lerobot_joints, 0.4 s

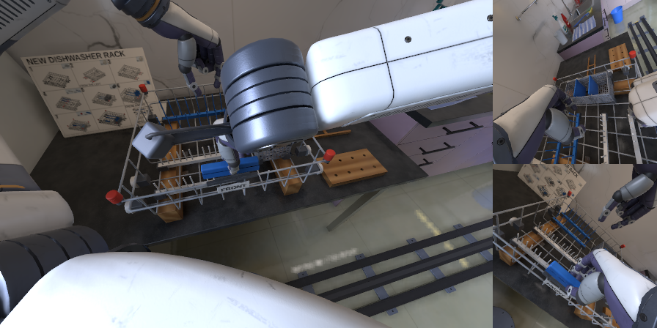R joints 120 9 -87 125 82 -73 87, 324 115 236, -1 0 -100, 80 59 0, 13, tips 15 30 124, 21 59 125, 4 57 125, -12 55 122, -28 55 109. L joints 122 64 -84 121 102 -80 32, 439 200 332, 1 0 -100, -86 50 0, 20, tips 15 -22 124, 15 -71 126, 7 -44 74, -10 -40 66, -21 -39 60. Torso joints 569. Base. Camera 122 21 513, 59 17 -79, 28 -96 0
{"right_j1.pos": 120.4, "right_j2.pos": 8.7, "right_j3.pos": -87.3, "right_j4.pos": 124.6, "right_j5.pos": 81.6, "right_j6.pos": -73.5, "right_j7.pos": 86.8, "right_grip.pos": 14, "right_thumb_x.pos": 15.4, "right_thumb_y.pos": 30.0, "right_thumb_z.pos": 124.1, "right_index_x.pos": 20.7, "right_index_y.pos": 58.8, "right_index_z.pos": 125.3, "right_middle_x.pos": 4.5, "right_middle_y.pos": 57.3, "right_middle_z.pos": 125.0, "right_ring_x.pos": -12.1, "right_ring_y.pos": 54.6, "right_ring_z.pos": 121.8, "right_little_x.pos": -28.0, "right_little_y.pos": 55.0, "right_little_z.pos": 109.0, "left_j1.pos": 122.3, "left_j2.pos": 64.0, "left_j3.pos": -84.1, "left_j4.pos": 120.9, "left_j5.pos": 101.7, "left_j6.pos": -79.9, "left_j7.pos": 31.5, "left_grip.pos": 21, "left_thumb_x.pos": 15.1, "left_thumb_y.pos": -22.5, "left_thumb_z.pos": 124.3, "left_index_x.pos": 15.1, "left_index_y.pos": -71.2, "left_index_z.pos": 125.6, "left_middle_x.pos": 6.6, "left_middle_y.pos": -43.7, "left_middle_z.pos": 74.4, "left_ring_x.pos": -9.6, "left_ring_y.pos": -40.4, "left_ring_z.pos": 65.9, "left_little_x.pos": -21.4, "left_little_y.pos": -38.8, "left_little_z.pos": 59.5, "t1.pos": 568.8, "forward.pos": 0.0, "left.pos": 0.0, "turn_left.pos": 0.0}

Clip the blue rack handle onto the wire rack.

{"right_j1.pos": 120.2, "right_j2.pos": 8.2, "right_j3.pos": -87.7, "right_j4.pos": 123.9, "right_j5.pos": 82.2, "right_j6.pos": -73.7, "right_j7.pos": 85.5, "right_grip.pos": 0, "right_thumb_x.pos": 15.4, "right_thumb_y.pos": 47.5, "right_thumb_z.pos": 118.5, "right_index_x.pos": 20.2, "right_index_y.pos": 47.9, "right_index_z.pos": 121.3, "right_middle_x.pos": 3.9, "right_middle_y.pos": 53.8, "right_middle_z.pos": 123.6, "right_ring_x.pos": -11.8, "right_ring_y.pos": 51.0, "right_ring_z.pos": 120.6, "right_little_x.pos": -27.5, "right_little_y.pos": 55.3, "right_little_z.pos": 109.0, "left_j1.pos": 122.3, "left_j2.pos": 64.0, "left_j3.pos": -84.1, "left_j4.pos": 120.9, "left_j5.pos": 101.7, "left_j6.pos": -79.9, "left_j7.pos": 31.5, "left_grip.pos": 20, "left_thumb_x.pos": 15.0, "left_thumb_y.pos": -22.6, "left_thumb_z.pos": 124.3, "left_index_x.pos": 15.2, "left_index_y.pos": -71.1, "left_index_z.pos": 125.7, "left_middle_x.pos": 6.6, "left_middle_y.pos": -43.1, "left_middle_z.pos": 74.0, "left_ring_x.pos": -9.6, "left_ring_y.pos": -40.4, "left_ring_z.pos": 66.1, "left_little_x.pos": -20.9, "left_little_y.pos": -38.9, "left_little_z.pos": 58.9, "t1.pos": 568.9, "forward.pos": -0.1, "left.pos": 0.2, "turn_left.pos": 0.0}
